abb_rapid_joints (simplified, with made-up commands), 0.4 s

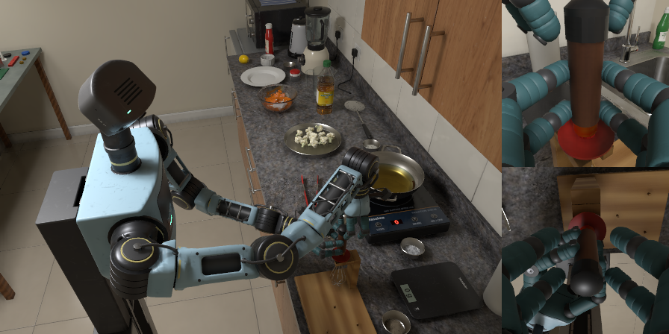R joints 74 2 -49 52 51 -109 130, 587 -63 273, -1 0 -100, -5 -100 0, 37, tips 19 -26 131, 19 26 131, -19 24 130, -19 -25 131. L joints 12 9 -41 94 -26 -9 130, 564 -60 217, 82 -57 0, -57 -82 0, 17, tips 18 16 130, 19 -16 130, -19 -16 130, -19 17 130. Torso joints 861. Base. Camera 250 -749 1082, 9 78 -62, 99 -16 -6
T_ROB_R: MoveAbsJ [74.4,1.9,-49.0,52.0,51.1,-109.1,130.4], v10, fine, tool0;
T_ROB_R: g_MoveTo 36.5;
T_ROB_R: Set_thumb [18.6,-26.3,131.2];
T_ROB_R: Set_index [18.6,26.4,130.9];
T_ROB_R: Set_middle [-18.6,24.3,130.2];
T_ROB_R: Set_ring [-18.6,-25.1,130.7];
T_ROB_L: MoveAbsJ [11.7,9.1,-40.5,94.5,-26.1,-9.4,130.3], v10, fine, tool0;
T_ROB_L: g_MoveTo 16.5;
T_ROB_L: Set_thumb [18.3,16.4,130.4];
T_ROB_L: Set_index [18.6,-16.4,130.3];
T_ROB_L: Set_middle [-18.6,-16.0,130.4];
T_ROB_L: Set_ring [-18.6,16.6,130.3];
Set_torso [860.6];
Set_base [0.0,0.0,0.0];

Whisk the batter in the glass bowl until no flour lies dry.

T_ROB_R: MoveAbsJ [75.1,1.6,-50.2,51.4,52.3,-108.7,120.1], v20, fine, tool0;
T_ROB_R: g_MoveTo 40.2;
T_ROB_R: Set_thumb [18.6,-28.3,131.2];
T_ROB_R: Set_index [18.6,28.4,130.9];
T_ROB_R: Set_middle [-18.6,27.1,131.1];
T_ROB_R: Set_ring [-18.6,-28.4,131.0];
T_ROB_L: MoveAbsJ [11.7,9.2,-40.5,94.5,-26.1,-9.5,130.3], v10, fine, tool0;
T_ROB_L: g_MoveTo 1.5;
T_ROB_L: Set_thumb [18.2,-3.7,121.4];
T_ROB_L: Set_index [19.6,16.5,111.3];
T_ROB_L: Set_middle [-17.6,18.1,109.4];
T_ROB_L: Set_ring [-17.6,-18.3,108.3];
Set_base [-0.1,0.1,0.0];
